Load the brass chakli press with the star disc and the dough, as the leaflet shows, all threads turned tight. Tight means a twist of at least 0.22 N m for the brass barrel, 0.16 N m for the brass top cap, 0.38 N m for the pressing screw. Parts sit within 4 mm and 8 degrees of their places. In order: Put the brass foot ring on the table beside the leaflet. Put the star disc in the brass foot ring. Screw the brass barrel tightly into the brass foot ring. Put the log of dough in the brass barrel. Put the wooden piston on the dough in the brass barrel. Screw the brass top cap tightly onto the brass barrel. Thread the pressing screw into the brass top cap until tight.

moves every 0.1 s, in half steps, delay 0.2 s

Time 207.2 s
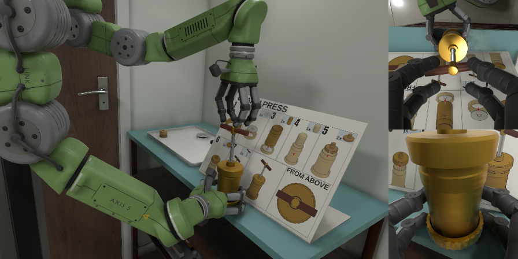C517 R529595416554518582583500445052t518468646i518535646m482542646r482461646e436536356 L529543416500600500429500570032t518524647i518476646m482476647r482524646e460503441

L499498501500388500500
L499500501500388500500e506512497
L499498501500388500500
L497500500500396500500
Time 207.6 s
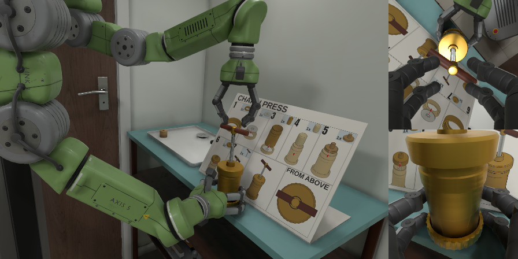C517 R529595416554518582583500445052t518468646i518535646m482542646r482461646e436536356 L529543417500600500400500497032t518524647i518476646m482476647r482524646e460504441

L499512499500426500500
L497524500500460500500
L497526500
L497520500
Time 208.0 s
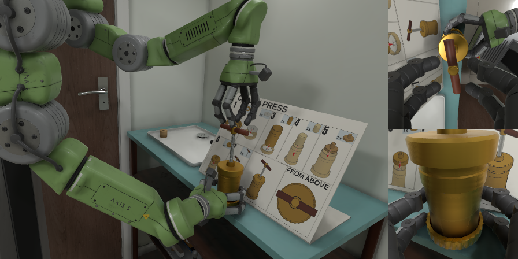C517 R529595416554518582583500445052t518468646i518535646m482542646r482461646e436536356 L529545416499600500421500438032t518524647i518476646m482476647r482524646e461509440

L497510500500500500500
hold
hold
Lt500495500i500504500m500505500r500495500
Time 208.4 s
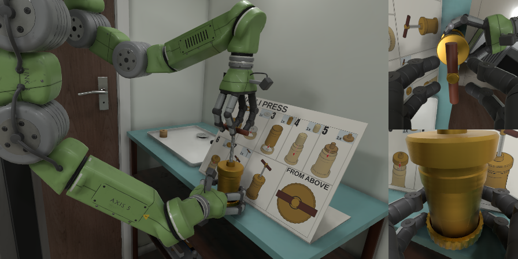C517 R529595416554518582583500445052t518468646i518535646m482542646r482461646e436536356 L529549416500600500424500435032t518524647i518476646m482476647r482524646e461511441

hold
Lt500495500i500504500m500505500r500495500
Lt500495500i500504500m500505500r500495500
Lt500495500i500504500m500505500r500495500
Lt500495500i500504500m500505500r500495500
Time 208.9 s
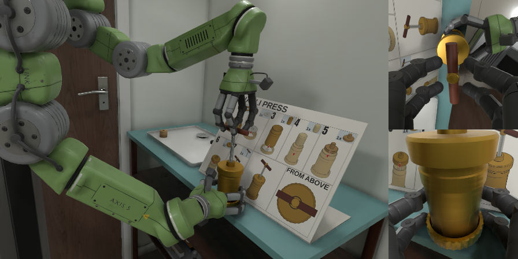C517 R529595416554518582583500445052t518468646i518535646m482542646r482461646e436536356 L529549416500600500424500436022t518518647i518480646m482481647r482519646e461511441

Lt500495500i500504500m500505500r500495500
Lt500495500i500504500m500505500r500495500
Lt500495500i500504500m500506500r500500499
Lt500498499i500501499m500502499r500498499
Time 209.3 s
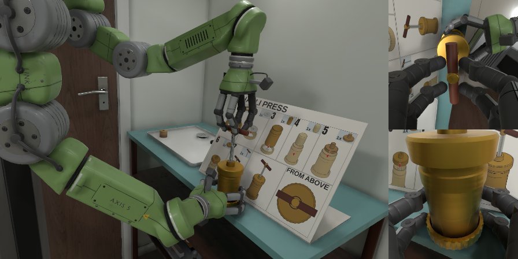C517 R529595416554518582583500445052t518468646i518535646m482542646r482461646e436536356 L529549416500600500424500436012t518512647i518484646m482486647r482515647e461511441

L499500501t500487493i500518492m500518491r500480491
Lt500475486i500534481m500534479r500464480
Lt500468479i500543470m500543468r500456469
Li500542471m500542469
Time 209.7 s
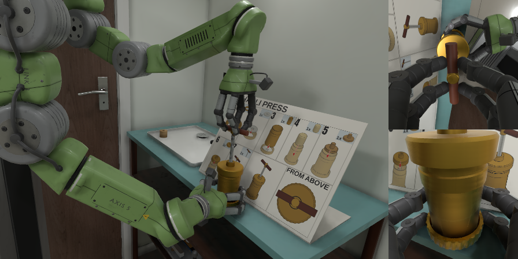C517 R529595416554518582583500445052t518468646i518535646m482542646r482461646e436536356 L529549416499600500424500436007t518510646i518487646m482489646r482512646e461511441

L499498501501524499500r500458470
L499498501500568497500
L499498501499602499500
L499498501500614500500
Re503502500 L499498501500616500500e496476502
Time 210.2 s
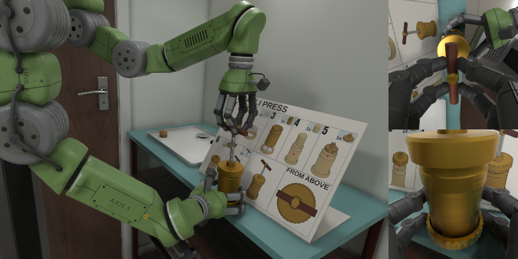C517 R529595416554518582583500445052t518468646i518535646m482542646r482461646e436536356 L529549416500600500407500463007t518509646i518487646m482489646r482512646e460510441

L499498501500614500500
L499498501500614500500
L500498500500614500500
L500498500500614500500
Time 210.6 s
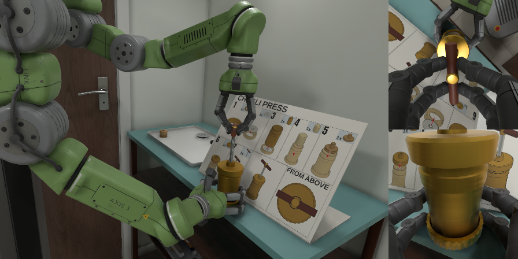C517 R529595416554518582583500445052t518468646i518535646m482542646r482461646e435536356 L529549416500600500410500544007t518509646i518487646m482489646r482512646e459506441

L497498500500614500500
Re501500499 L497498500500616500500e494476503
L499498499500614500500
L499498499500614500500
